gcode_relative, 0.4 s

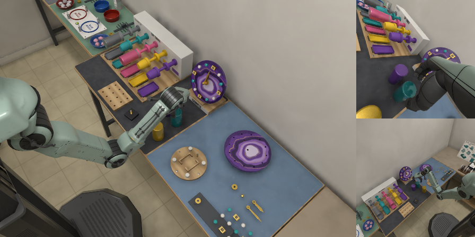R 640 8 135, 0 0 -100, 83 55 0, 69, tips 20 12 149, 31 100 150, 8 100 150, -13 48 80. Base. Camera 131 -614 1210, 36 44 -82, 78 -63 1

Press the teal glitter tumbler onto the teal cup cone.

G91 G1 X0.6 Y-0.9 Z-5.3 A0.2 B0.5 C-0.2 S69.1
